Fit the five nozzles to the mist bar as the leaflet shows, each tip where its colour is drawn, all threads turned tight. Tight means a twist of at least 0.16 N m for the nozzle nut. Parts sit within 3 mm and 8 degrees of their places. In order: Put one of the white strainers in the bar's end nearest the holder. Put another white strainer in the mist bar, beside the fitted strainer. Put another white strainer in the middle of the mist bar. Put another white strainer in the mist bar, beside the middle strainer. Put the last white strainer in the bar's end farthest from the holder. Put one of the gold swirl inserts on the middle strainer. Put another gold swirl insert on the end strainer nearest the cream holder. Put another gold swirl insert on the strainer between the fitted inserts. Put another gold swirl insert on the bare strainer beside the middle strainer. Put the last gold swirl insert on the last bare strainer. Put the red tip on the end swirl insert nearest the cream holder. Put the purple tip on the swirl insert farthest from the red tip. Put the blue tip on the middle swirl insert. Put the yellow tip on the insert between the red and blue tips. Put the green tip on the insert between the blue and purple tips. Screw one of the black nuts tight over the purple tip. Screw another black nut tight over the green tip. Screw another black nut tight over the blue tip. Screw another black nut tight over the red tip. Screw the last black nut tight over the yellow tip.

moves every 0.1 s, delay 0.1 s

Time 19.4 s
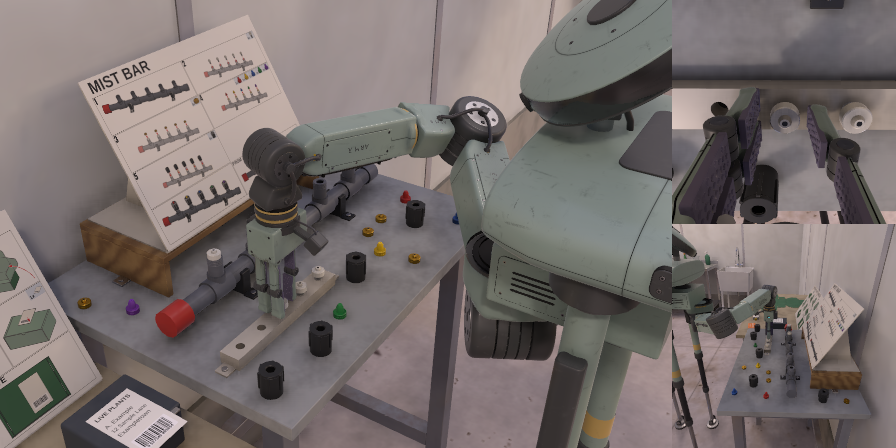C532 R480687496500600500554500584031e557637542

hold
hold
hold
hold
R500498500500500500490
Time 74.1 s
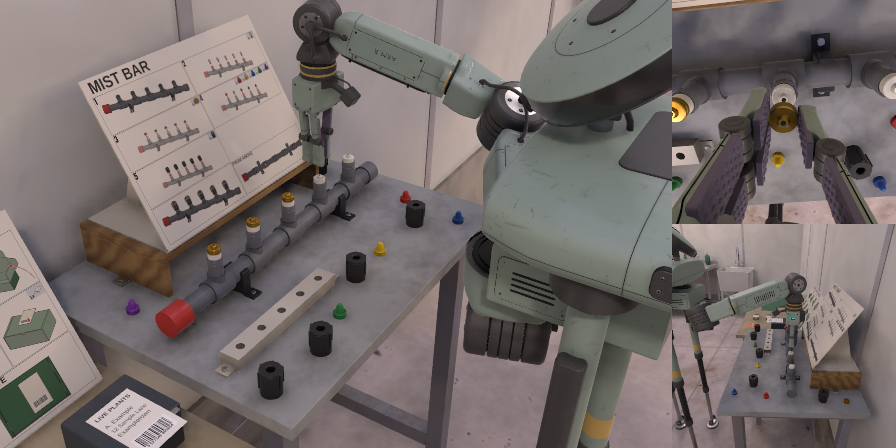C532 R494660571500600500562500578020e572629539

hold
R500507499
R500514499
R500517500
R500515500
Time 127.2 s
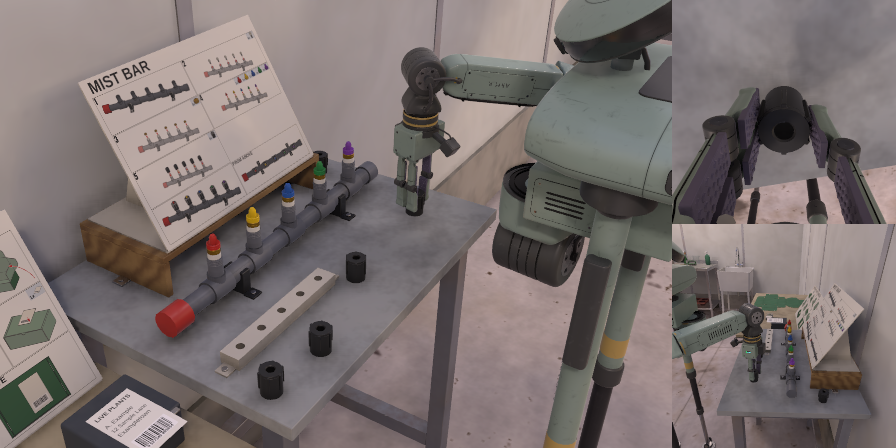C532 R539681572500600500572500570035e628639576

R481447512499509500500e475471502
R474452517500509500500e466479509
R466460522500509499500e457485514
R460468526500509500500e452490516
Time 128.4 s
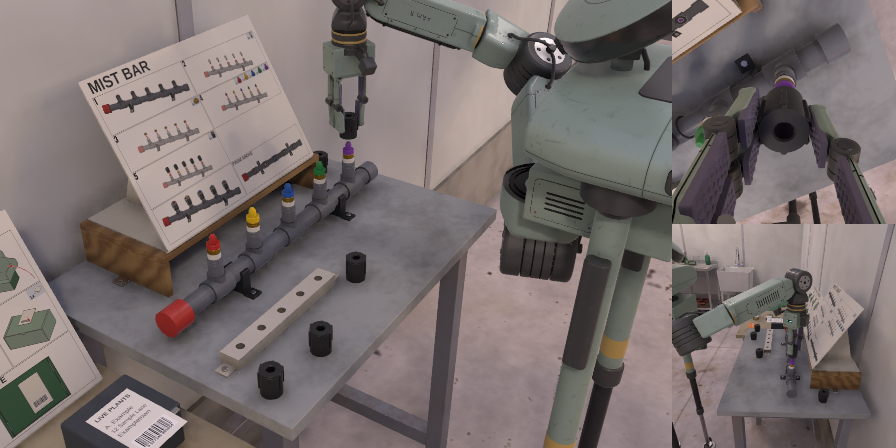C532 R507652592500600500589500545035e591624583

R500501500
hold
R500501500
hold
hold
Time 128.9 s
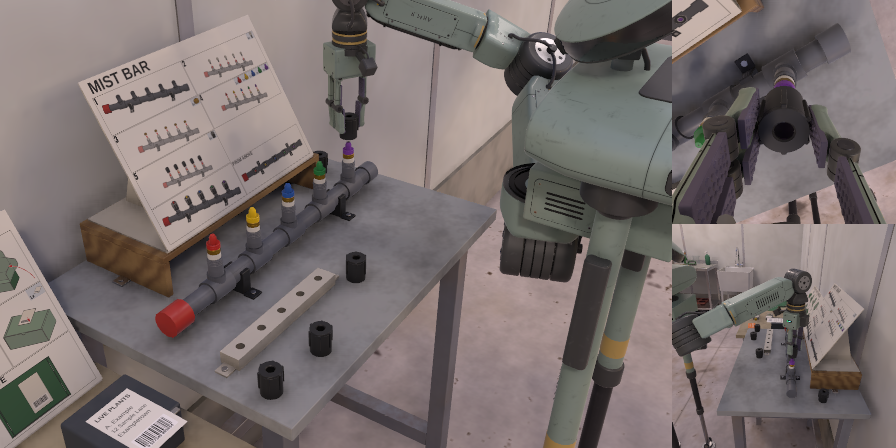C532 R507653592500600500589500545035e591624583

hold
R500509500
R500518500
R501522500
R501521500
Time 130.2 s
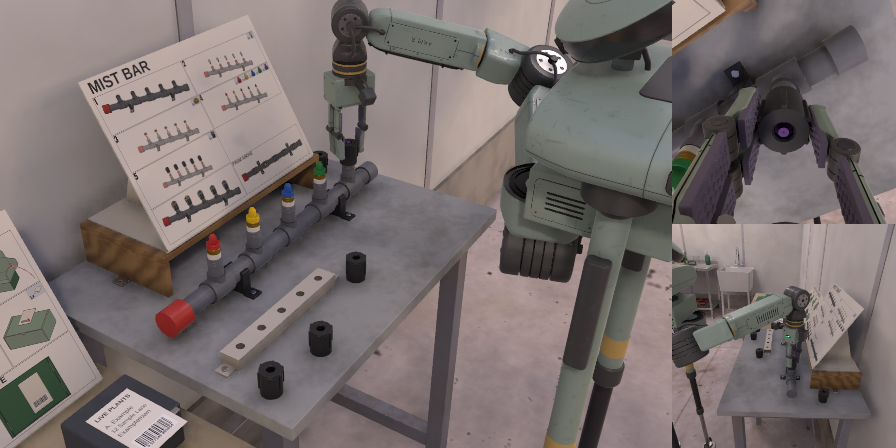C532 R507667592500600500590500544035e594630585

R500503500500556500500e504486493
R500503500500557500500e502494497
R500503500500559500500e501500500
R500503500500558500500e501498499
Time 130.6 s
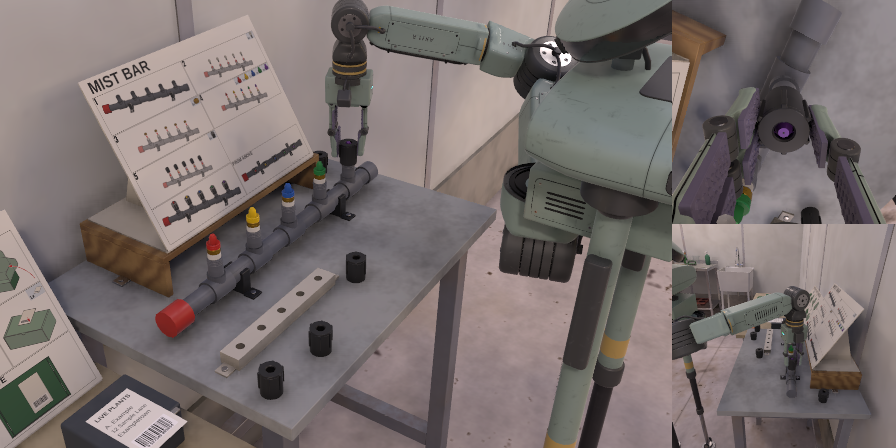C532 R507667592500600500597500476035e595625583

R500503500500558500500e501500500
R500503500500559500500e501499499
R500503500500558500500e500504502
R500503500500559500500
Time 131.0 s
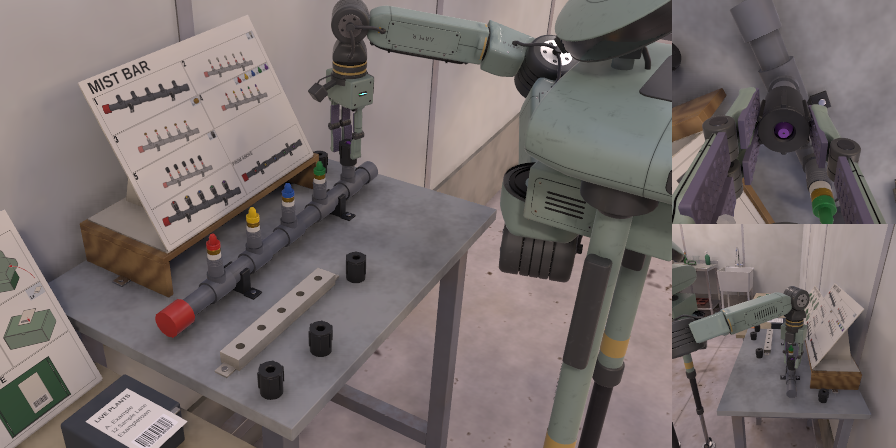C532 R507667592500600500549500413035e595625583

R500503500500558500500e500502501
R500503500500558500500e500502501
R500503500499558500500e500505502
R500503500500557500500e501499499
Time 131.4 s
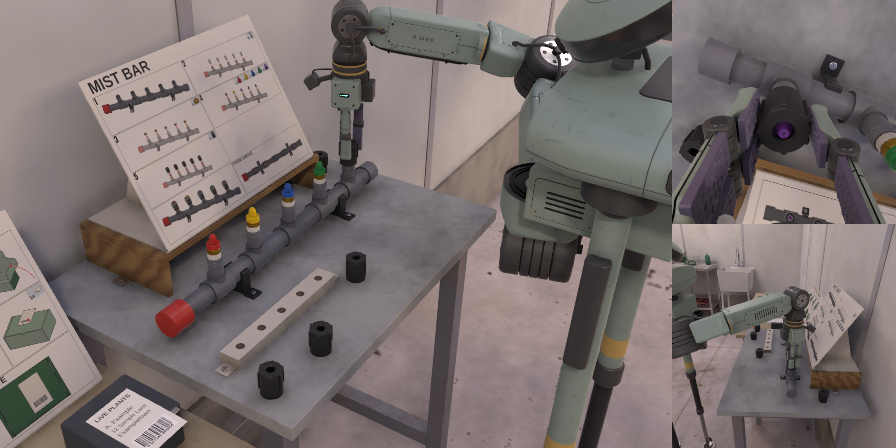C532 R507667592500600500468500405035e595625583

R500503500500559500500e500502501
R500503500499559500500e500504502
R500502500500557500500e500501501
R500502500500558500500e501501500
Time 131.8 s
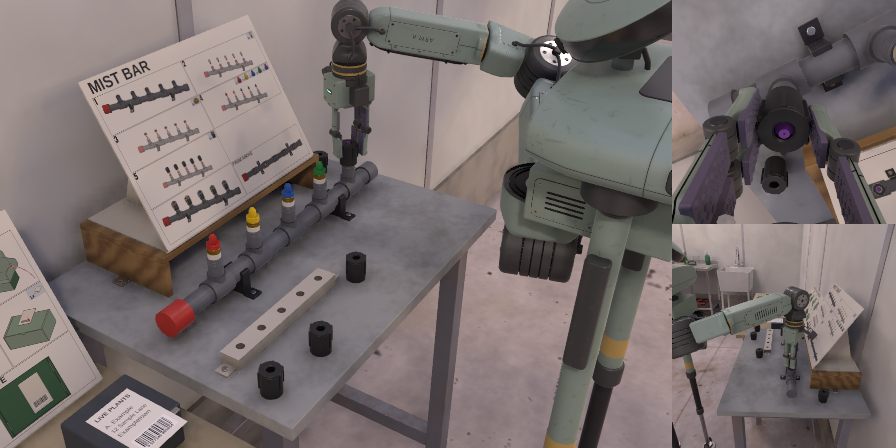C532 R507667592500600500409500458035e595625583

R500502500500559500500e501500500
R500502500500559500500e500504502
R500502500500558500500
R500502500500557500500e501497498
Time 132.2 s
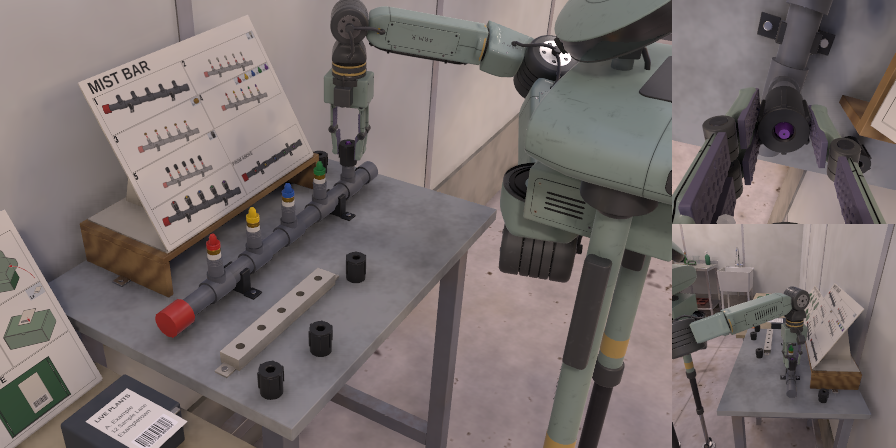C532 R507667592500600500408500539035e595626583

R500502500500558500500e502499499
R500502500500554500500
R500502500500535500500
hold
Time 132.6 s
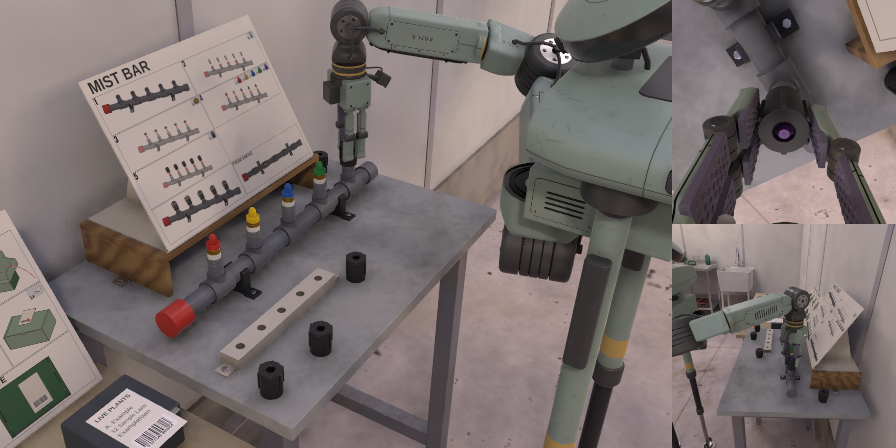C532 R507667592500600500463500593035e595623582

hold
hold
R500502500500501500511
hold
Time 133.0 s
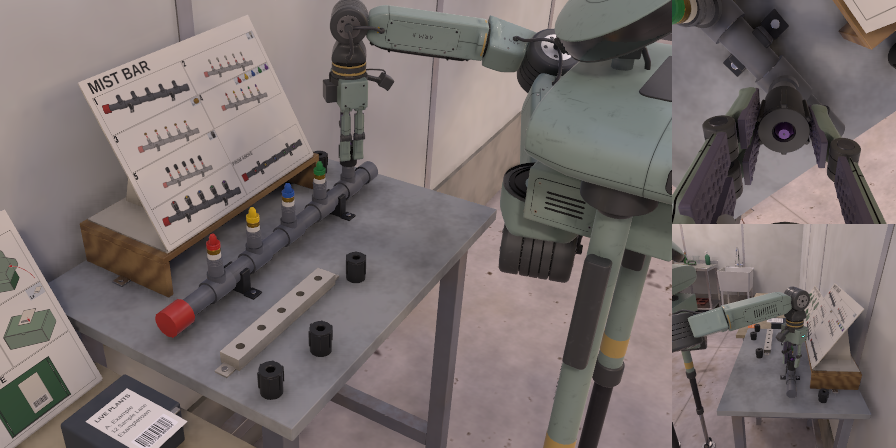C532 R507667592500600500475500597035e595622581

hold
hold
hold
hold
R500500500500487500500
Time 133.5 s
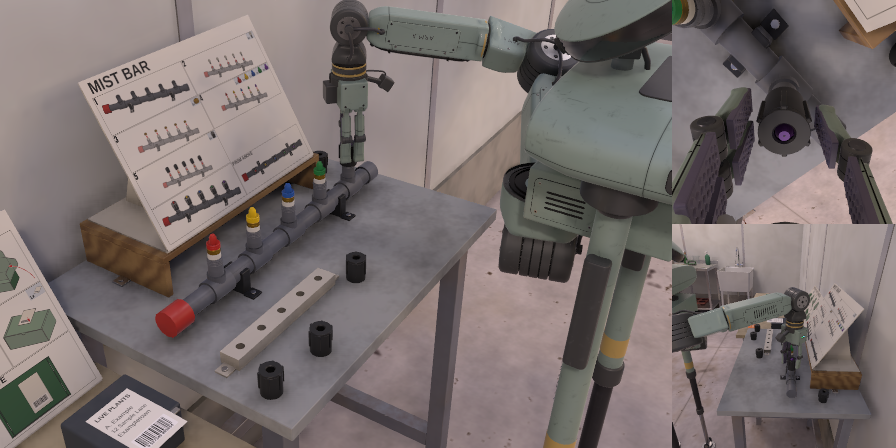C532 R507668592500600500476500597046e595622581

R500500500500466500500
R500500500500450500500
R500500500500445500500e496523512
R500500500500445500500
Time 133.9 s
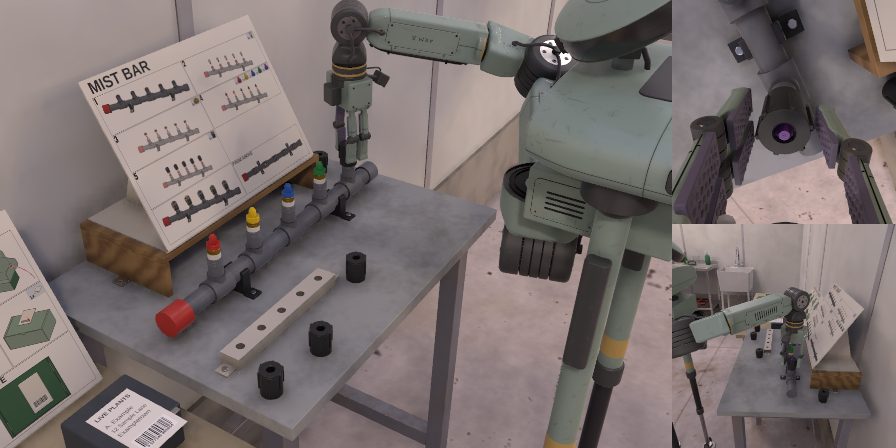C532 R507668592500600500439500579046e595626583

R500501500500444500500
R499501500500444500500e496512505
R500500500500444500500e498505502
R500499500500443500500e500500500
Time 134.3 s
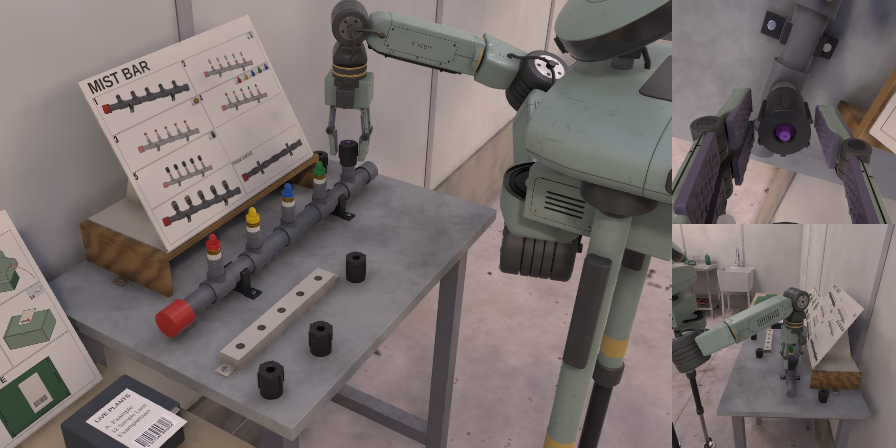C532 R507668592500600500401500512046e593634587

R500500500500444500500e501498499
R500501500500444500500
R500500500500445500500e501498499
R500500500500444500500
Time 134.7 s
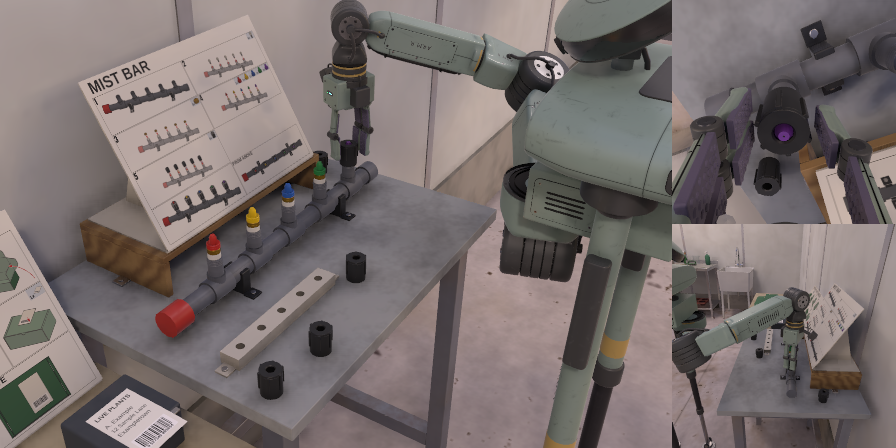C532 R507668592500600500423500436046e593634587

R501500500500445500500e501495498
R500500500500444500500
R500500500500445500500e501498499
R500500500500445500500e500500500
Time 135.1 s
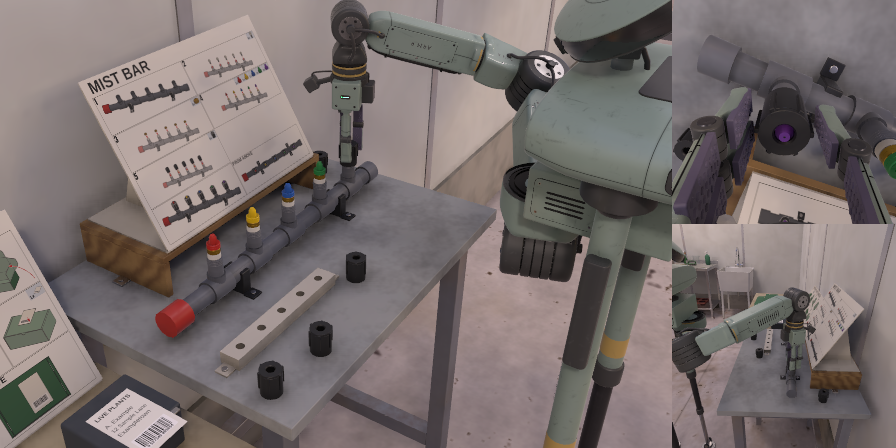C532 R507668592500600500493500400046e593634587

R500500500500443500500e501495498
R500500500500443500500e500500500
R500500500500444500500e500502501
R500500500500444500500e500502501
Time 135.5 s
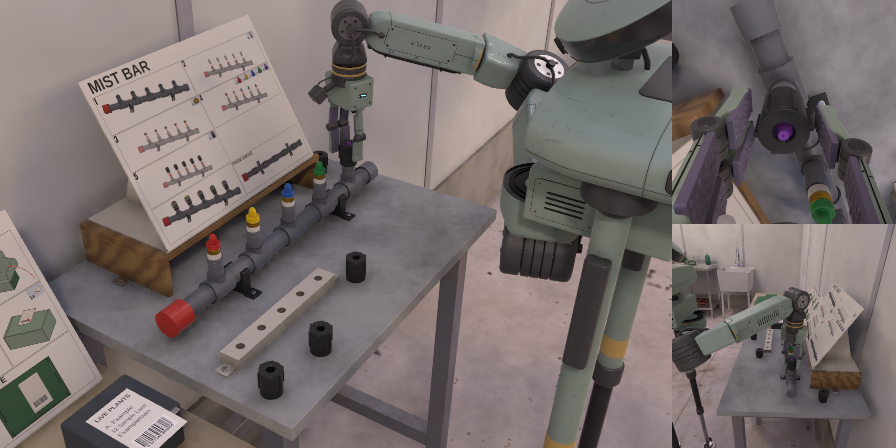C532 R507668592500600500567500426046e593633587

R500500500500445500500e500500500
R500500500500445500500e501498499
R500500500500445500500e499502501
R500500500500444500500e500500500
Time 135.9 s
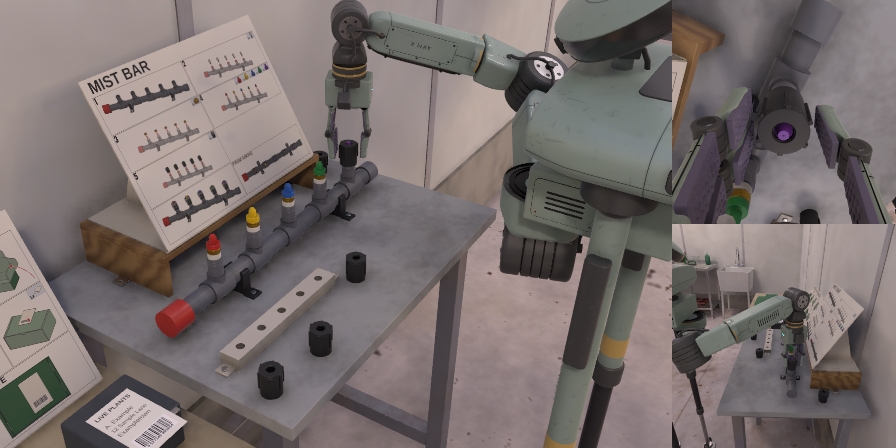C532 R507668592500600500600500497046e593634587

R500500500500443500500e499501500
R500500501500457500500e500499499
R500500500500478500500
R500500500
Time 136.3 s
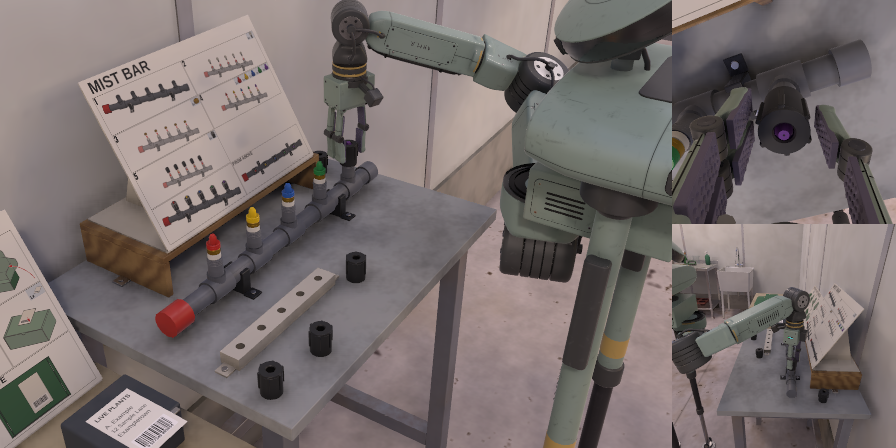C532 R507668592500600500576500565046e593634587

hold
hold
hold
R500500500500500500484
hold
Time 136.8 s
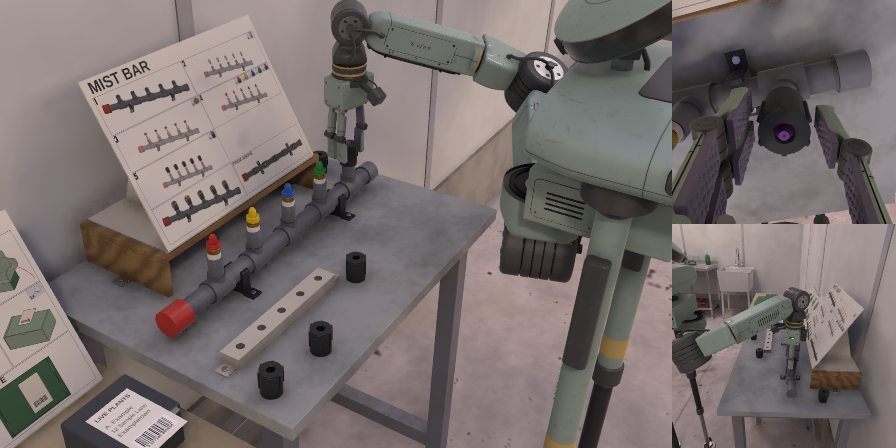C532 R507668592500600500572500570046e593634587

hold
hold
hold
hold
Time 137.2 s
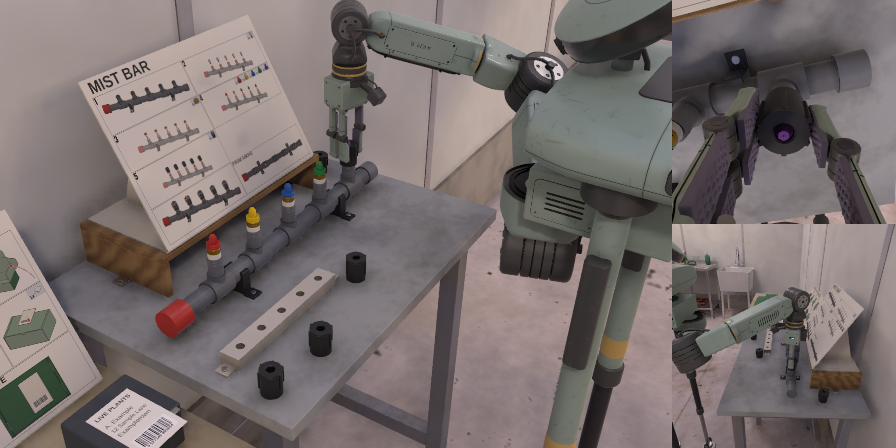C532 R507668592500600500572500570035e593634587

R500500500500504500493
R500500500500522500504
R500500500500542500500
R500500500500554500500e505479491
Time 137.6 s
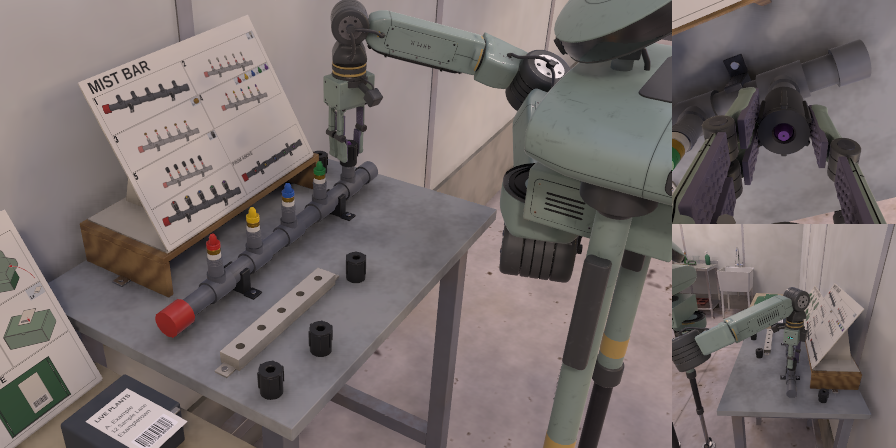C532 R507668592500600500584500554035e593633587

R500500500500556500500
R500500500500555500500e503488494
R500500500500555500500e501495497
R500500500500555500500e500499499
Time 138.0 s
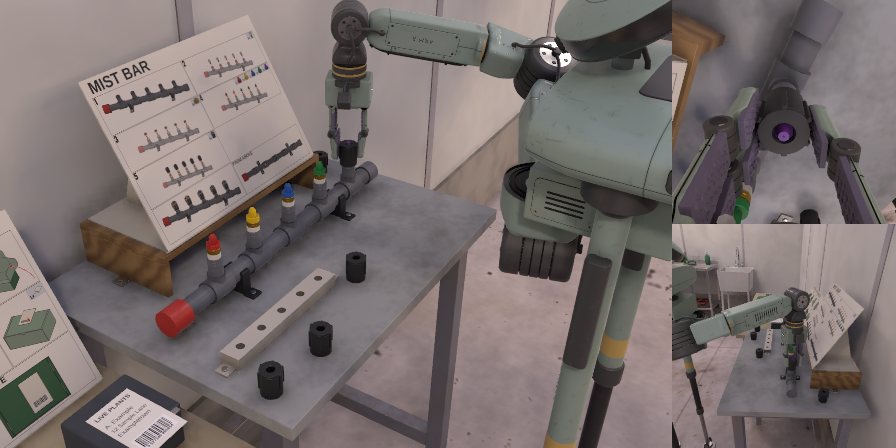C532 R507668592500600500597500477035e595626583

R500500500500555500500e500498499
R500500500500555500500e500500500
R500500500500556500500e500499500
R500500500500556500500e499504502
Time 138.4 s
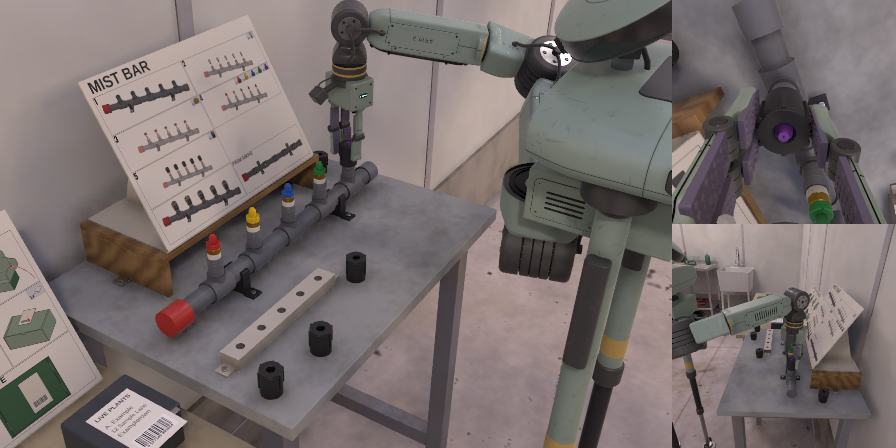C532 R507668592500600500552500414035e595625583

R500500500500555500500e500500500
R500500500500556500500e500502501
R500500500500556500500e500497499
R500500500500556500500e499501501
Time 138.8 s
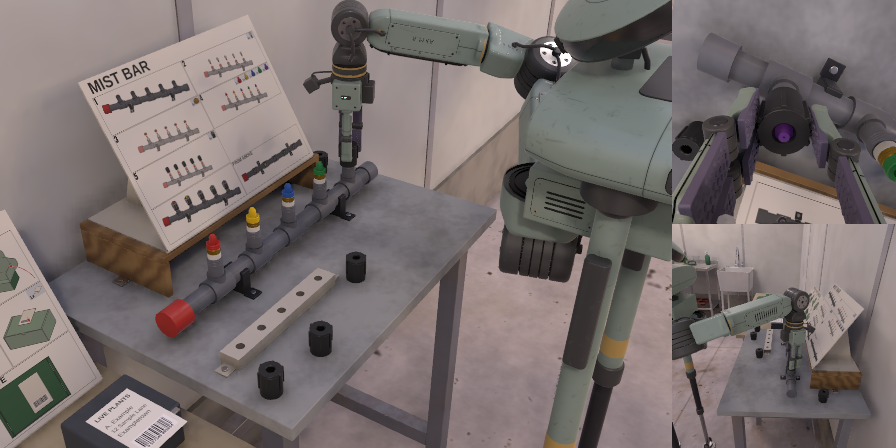C532 R507668592500600500475500403035e595626583

R500500500500555500500e500497498
R500500500500556500500e500501500
R500500500500556500500e499498499
R500500500500556500500e500502501
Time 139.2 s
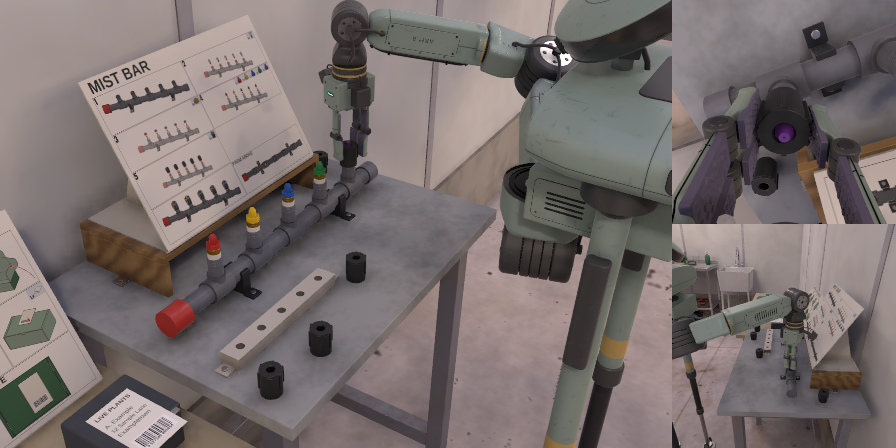C532 R507668592500600500413500450035e595625583

R500500500500556500500e500500500
R500500500500555500500e499503502
R500500500500556500500e500499500
R500500500500556500500e500501500
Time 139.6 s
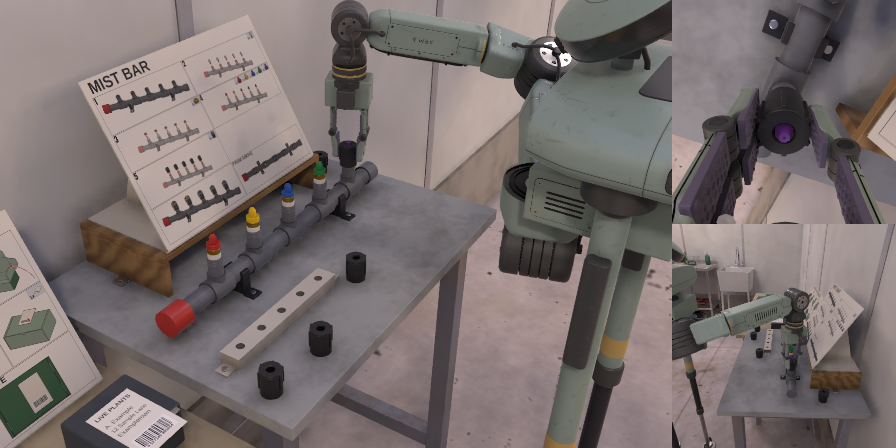C532 R507668592500600500404500527035e595626583

R500500500500556500500
R500500500500555500500e501490495
R500500500500551500500e501497499
R500500500500533500500
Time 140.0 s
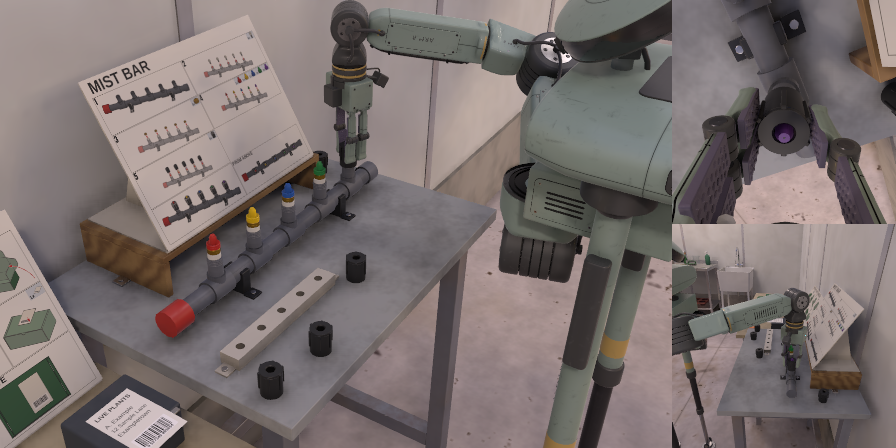C532 R507668592500600500452500588035e595623582

R500500500500514500500
hold
hold
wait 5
R500499500500500500511
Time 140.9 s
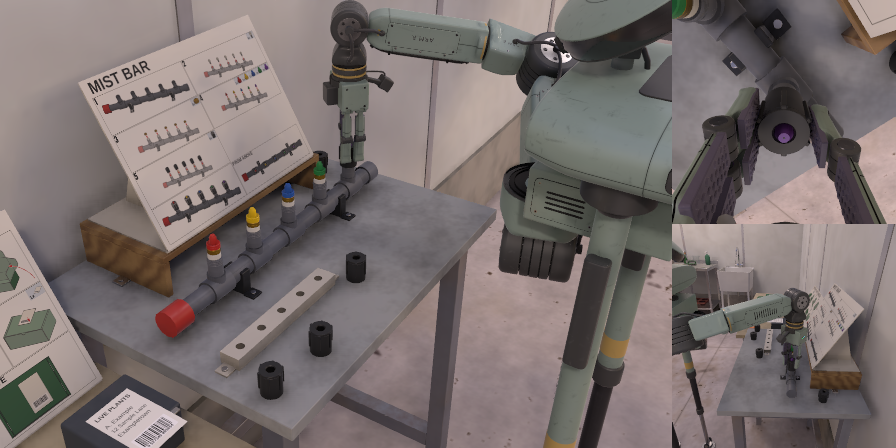C532 R507668592500600500471500596035e595623582

hold
hold
hold
R500500500500488500500
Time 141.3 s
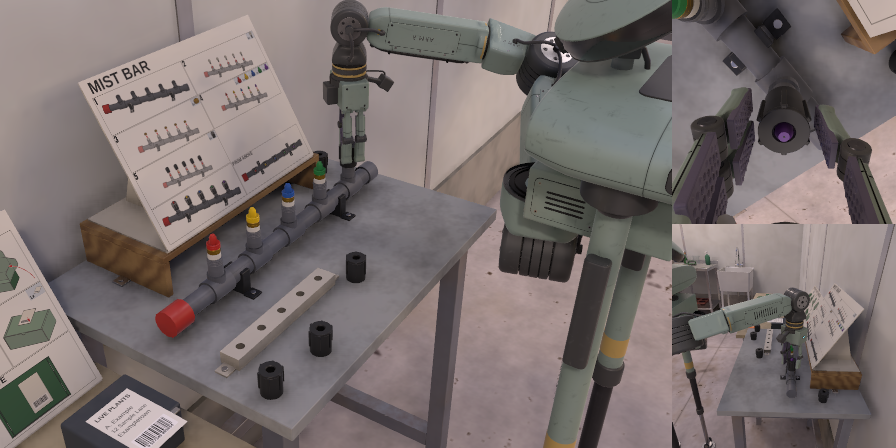C532 R507668592500600500471500596046e595623582

R500500500500466500500
R500501500500450500500e497522511
R500501501500444500500
R500500501500444500500
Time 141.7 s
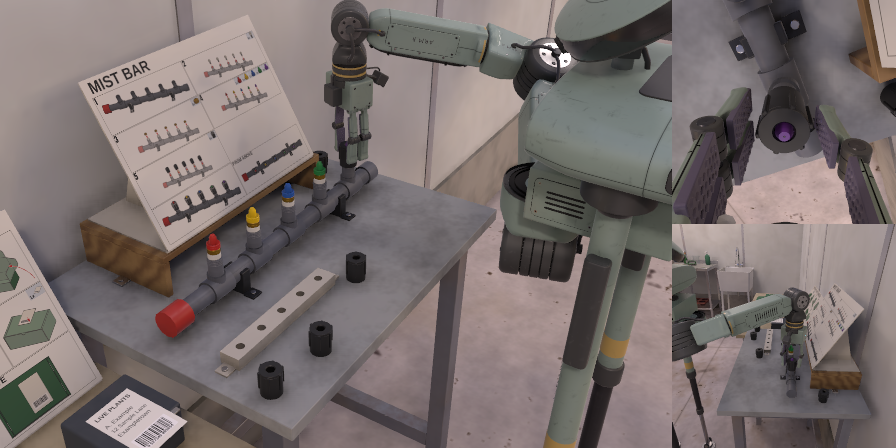C532 R507668592500600500435500576046e595628584

R500500500500445500500
R500500499500444500500e498507503
R500501500500443500500e499502501
R500500500501444500500e501495498
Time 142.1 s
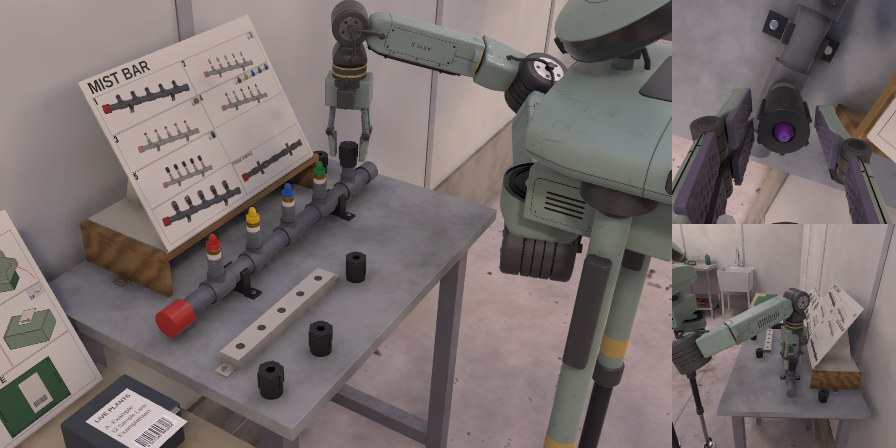C532 R507668592500600500400500506046e593635587

R500500500500445500500
R500500500500444500500e500498499
R500500500500444500500
R501499500500444500500e502495498
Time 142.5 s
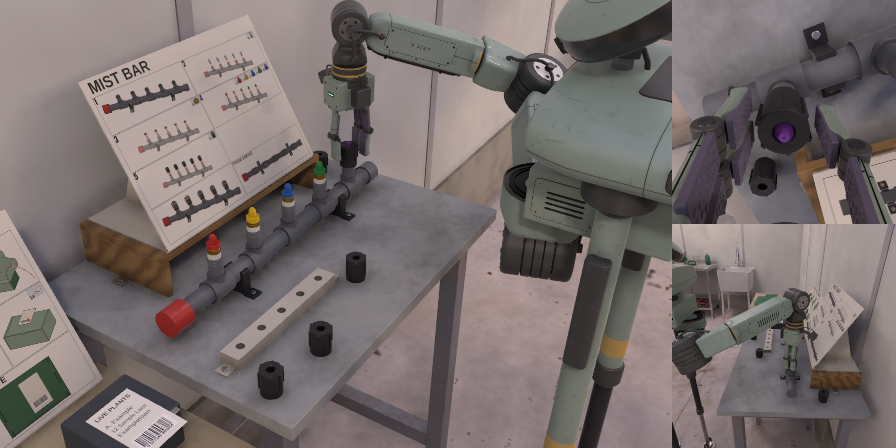C532 R507668592500600500426500433046e593634587

R500500500500444500500e502498499
R500500501500445500500e500500500
R500500500500444500500e499502501
R500500500500443500500e499504502
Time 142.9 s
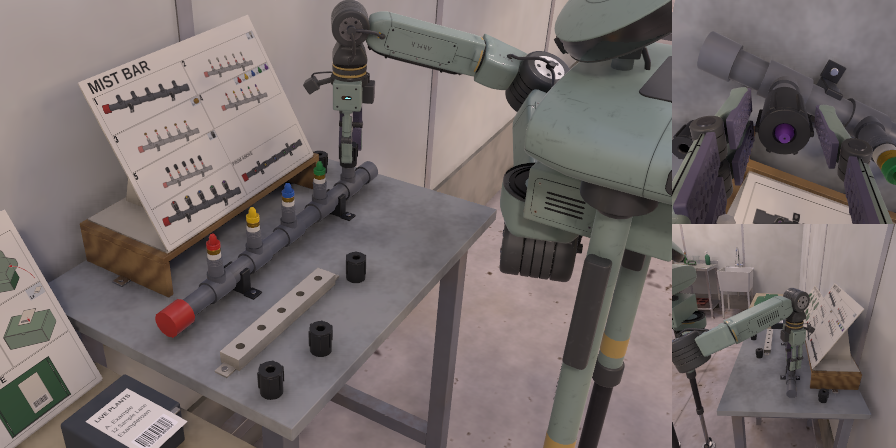C532 R507668592500600500497500400046e593634587

R500500500500444500500e501499499
R500500500500444500500e500500500
R500500500500444500500e501496498
R500500500500443500500
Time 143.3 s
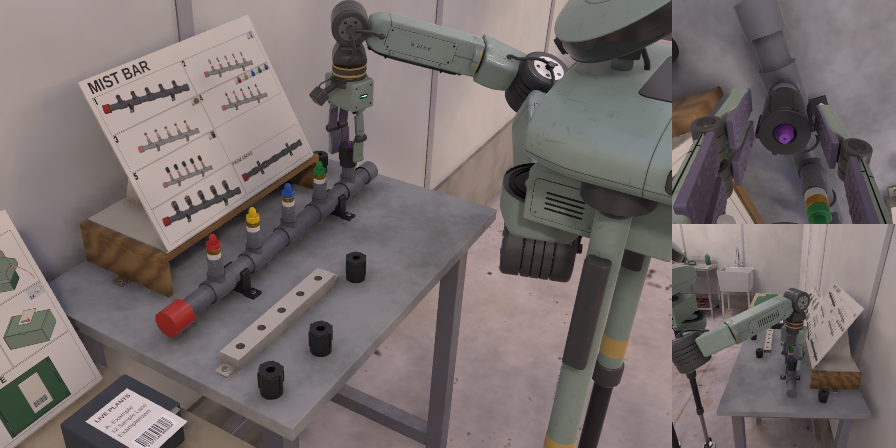C532 R507668592500600500570500429046e593634587

R500500500500444500500e500500500
R500500500500443500500e500500500
R500500500500445500500e501495498
R500500500500445500500e500500500
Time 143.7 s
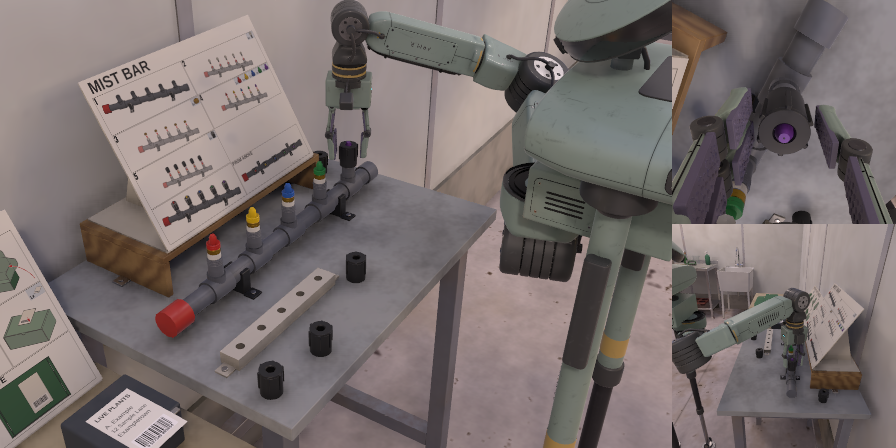C532 R507668592500600500600500502046e593634587

R500500500500445500500e500502501
R500500500500456500500e501496498
R500500500500477500500
hold
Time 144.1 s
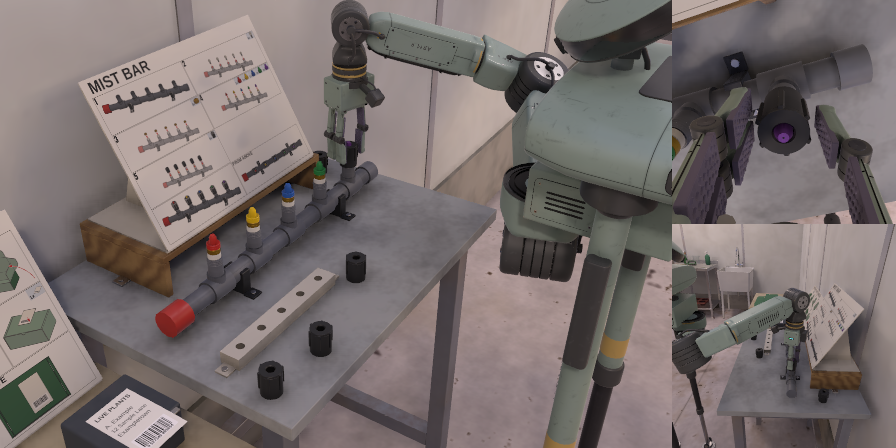C532 R507668592500600500572500570046e593634587

hold
hold
R500500500500501500484
hold
hold
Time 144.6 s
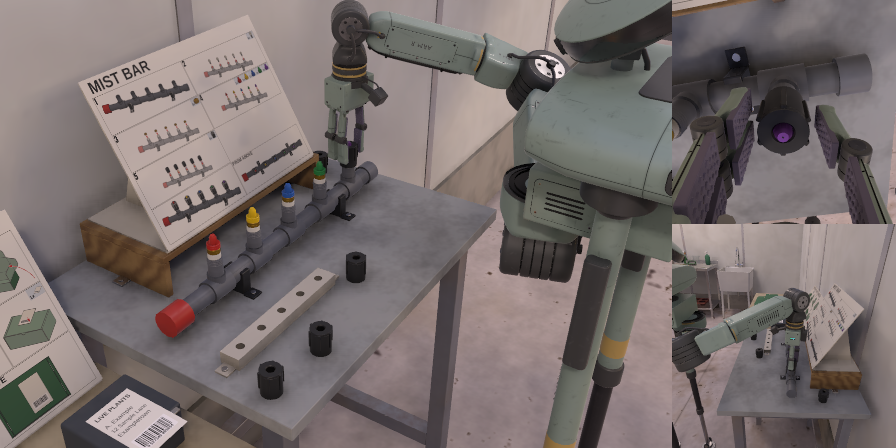C532 R507668592500600500568500573046e594633587

hold
hold
hold
R500500500500512500493
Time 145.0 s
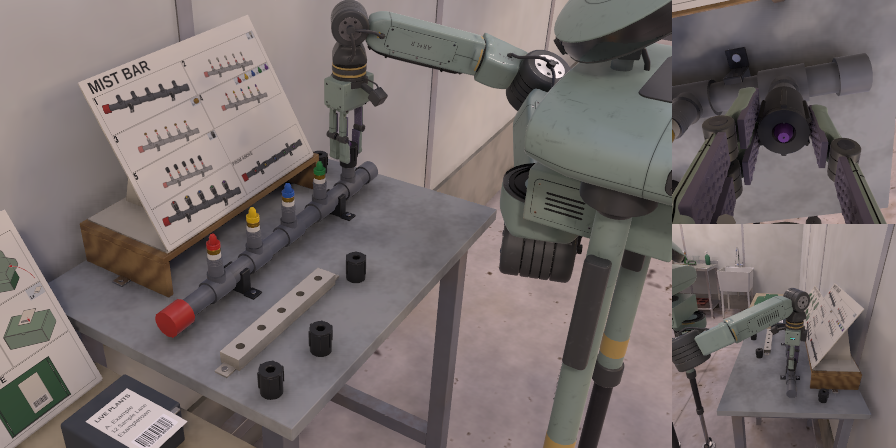C532 R507668592500600500568500573035e593633587

R500500500501533500504
R500500500501549500500
R500500500500554500500e504478490
R500500500500557500500e502487494
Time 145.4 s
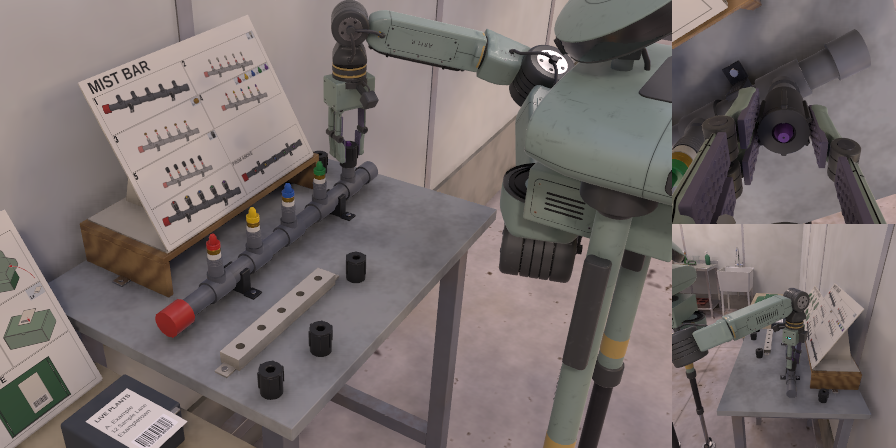C532 R507668592500600500591500541035e594629585

R500500500500556500500e501494497
R500500500500557500500e500501500
R500500500500556500500e500497499
R500500500500556500500e500501501
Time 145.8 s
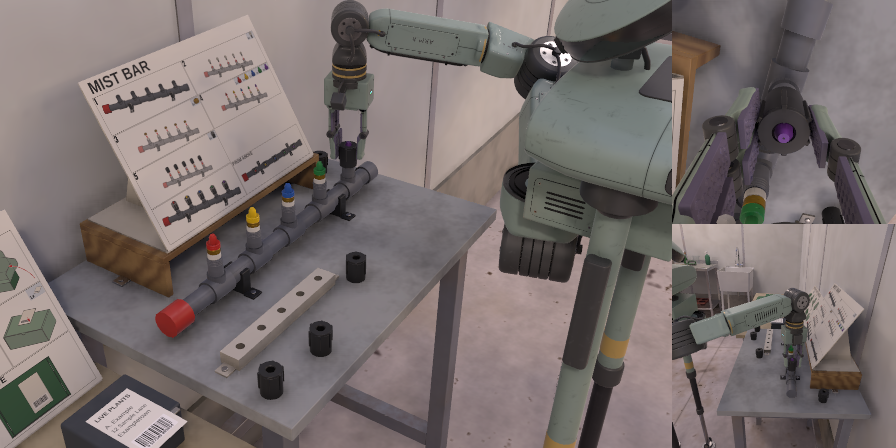C532 R507668592500600500593500462035e595626583

R500500500500557500500e500500500
R500500500500557500500e499504502
R500500500500557500500e500498499
R500500500500557500500e500501500
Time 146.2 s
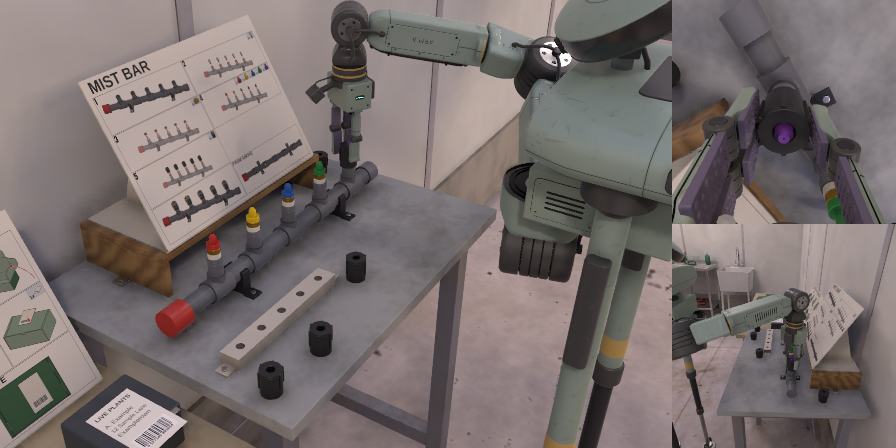C532 R507668592500600500537500407035e595626583

R500500500500557500500e500497498
R499500500500556500500e500502501
R500500500500556500500e500497499
R500500500500556500500e500501501
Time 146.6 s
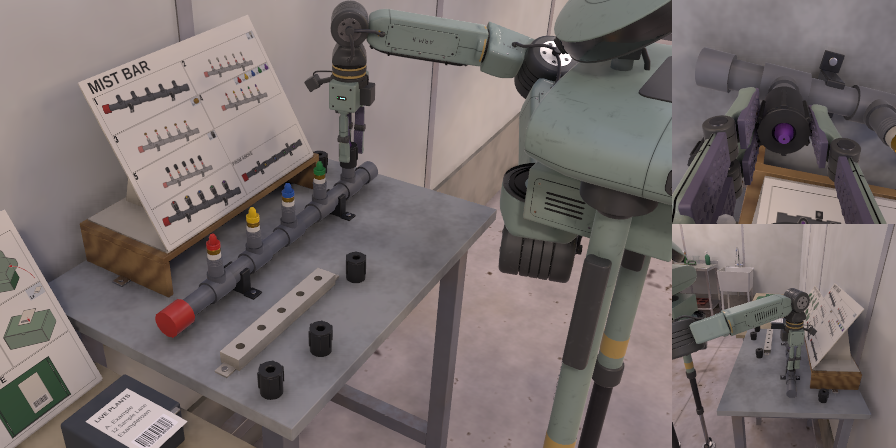C532 R507668592500600500458500409035e595626583

R500500500500556500500e500502501
R500500500500557500500e500503501
R500500500500557500500e500500500
R500500500500556500500e500500500
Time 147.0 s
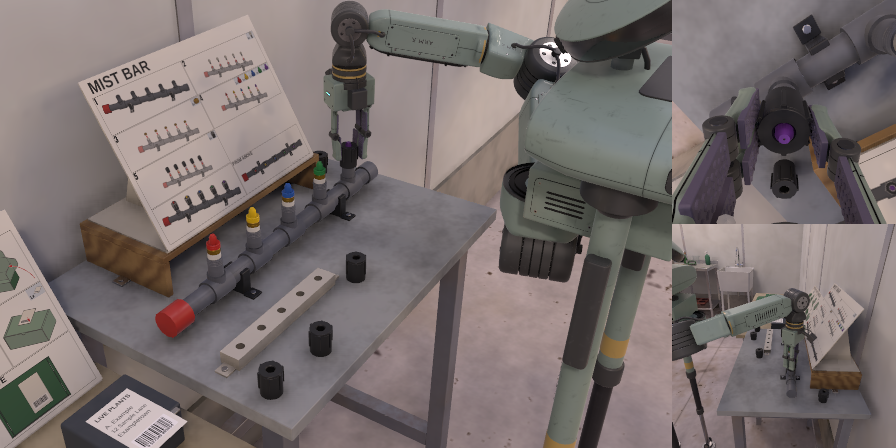C532 R507669592500600500403500478035e595626583

R500500500500555500500e500498499
R500500500500556500500e500499499
R500500500500557500500e500499500
R500500500500557500500e500500500
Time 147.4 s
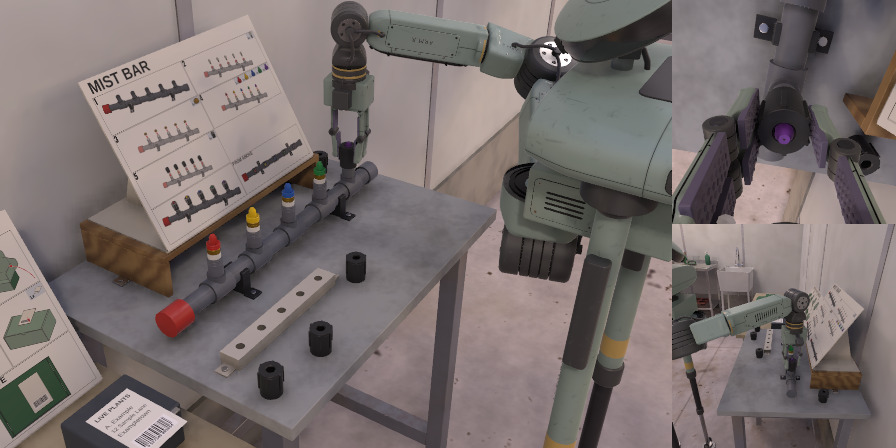C532 R507669592500600500411500545035e595626583

R500500500500557500500
R500500500500544500500
R500500500500523500500
hold
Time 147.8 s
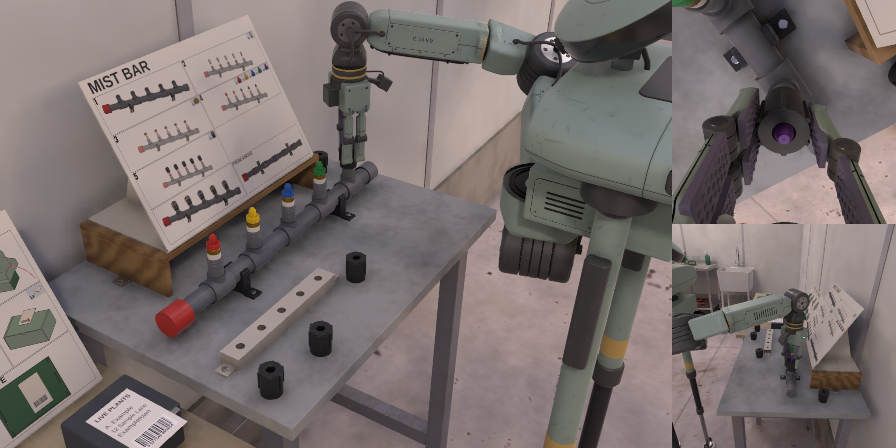C532 R507669592500600500467500594035e596622581

hold
R500500500500500500511
hold
hold
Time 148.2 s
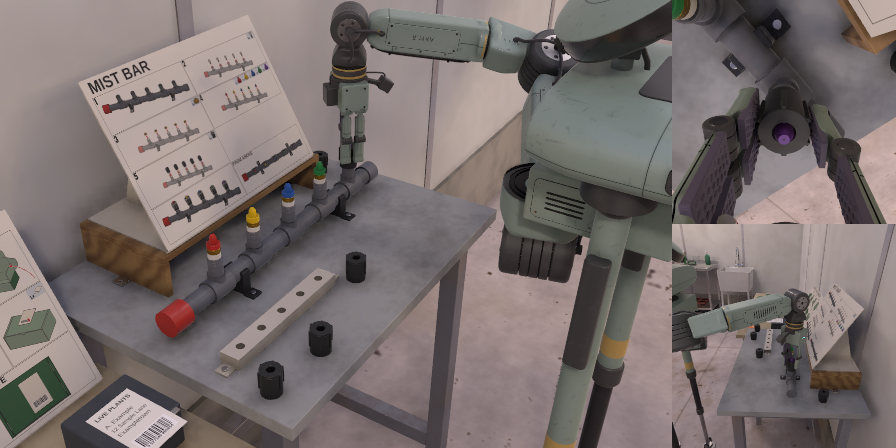C532 R507669592500600500472500596035e596622581

hold
R500500500500496500500
R500500500500479500500e499511506
R500500500500459500500
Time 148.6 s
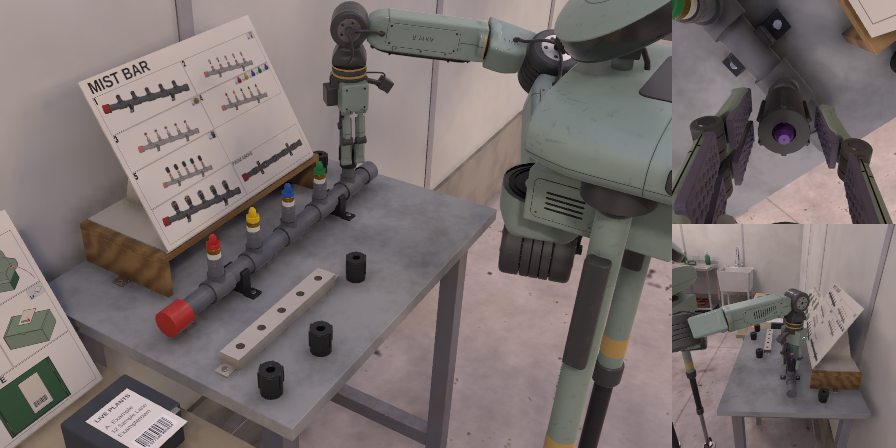C532 R507669592500600500470500595046e596622581

R500501500500449500500
R499500500500448500500
R500500500500447500500
R500500500500447500500
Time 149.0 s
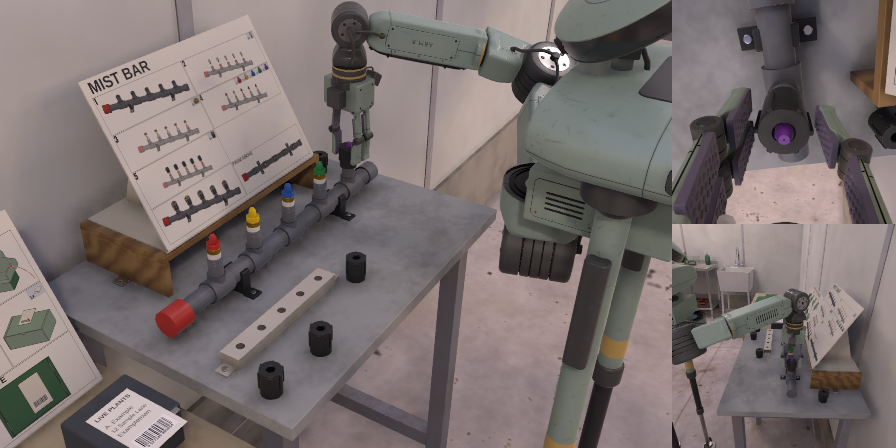C532 R507669592500600500419500558046e595629585

R500501500501448500500e497510505
R500500500500446500500e498504502
R500500500500447500500e499503501
R500500500500447500500e500498499
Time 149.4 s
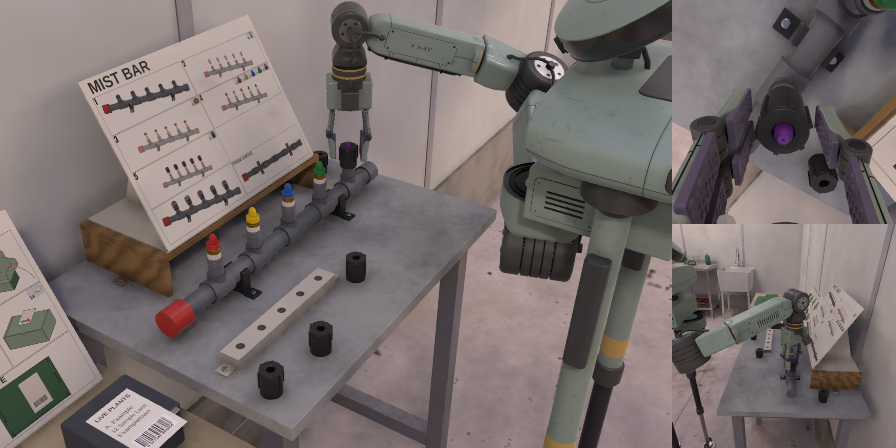C532 R507669592500600500401500485046e593634587

R500500500500448500500
R500500500500447500500e501498499
R500501500500447500500
R500500500501448500500e501498499
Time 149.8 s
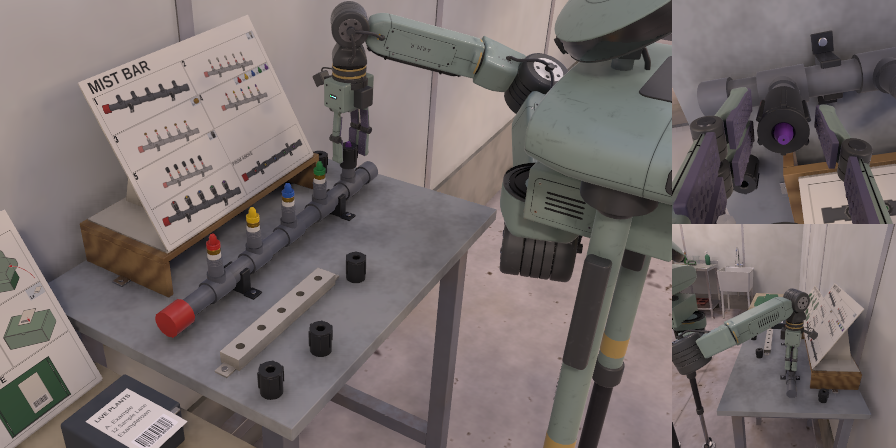C532 R507669592500600500439500421046e593634587

R500500500500447500500e501497499
R500499500500446500500e500499500
R500500500500447500500e500500500
R500500500500447500500
